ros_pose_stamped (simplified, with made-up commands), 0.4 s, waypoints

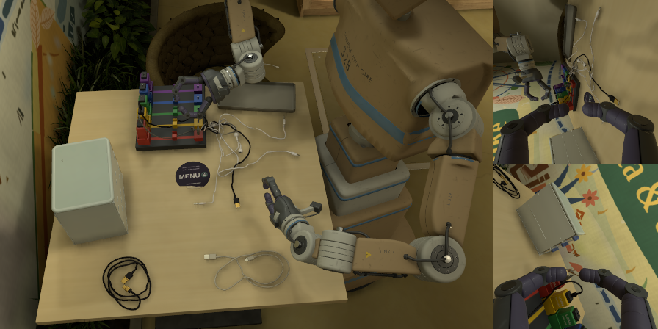R 569 -125 193, 98 13 -16, 20 -51 84, 15, tips 0 -19 129, 0 12 129. L 422 171 136, 7 -93 -37, -3 37 -93, 16, tips 0 17 130, 0 -16 131. Base. Camera 685 730 1124, -20 -53 -82, -94 34 1
right_pose: {position: {x: 0.5694, y: -0.1247, z: 0.1930}, orientation: {x: 0.640, y: 0.411, z: 0.587, w: 0.276}}
right_gripper: {position: 0.0147}
right_thumb: {thumb_x: 0.0000, thumb_y: -0.0194, thumb_z: 0.1293}
right_index: {index_x: 0.0000, index_y: 0.0119, index_z: 0.1292}
left_pose: {position: {x: 0.4222, y: 0.1712, z: 0.1359}, orientation: {x: -0.031, y: 0.827, z: -0.560, w: 0.019}}
left_gripper: {position: 0.0158}
left_thumb: {thumb_x: 0.0000, thumb_y: 0.0166, thumb_z: 0.1302}
left_index: {index_x: 0.0000, index_y: -0.0159, index_z: 0.1307}
base: {forward: 0.0000, left: 0.0000, turn_left: 0.000}

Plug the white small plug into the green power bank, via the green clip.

right_pose: {position: {x: 0.5440, y: -0.0871, z: 0.1853}, orientation: {x: 0.479, y: 0.608, z: 0.540, w: 0.332}}
right_gripper: {position: 0.0000}
right_thumb: {thumb_x: 0.0000, thumb_y: -0.0069, thumb_z: 0.1234}
right_index: {index_x: 0.0000, index_y: -0.0027, index_z: 0.1201}
left_pose: {position: {x: 0.4222, y: 0.1711, z: 0.1360}, orientation: {x: -0.031, y: 0.828, z: -0.560, w: 0.019}}
left_gripper: {position: 0.0159}
left_thumb: {thumb_x: 0.0000, thumb_y: 0.0162, thumb_z: 0.1297}
left_index: {index_x: 0.0000, index_y: -0.0161, index_z: 0.1308}
base: {forward: 0.0000, left: -0.0001, turn_left: 0.000}
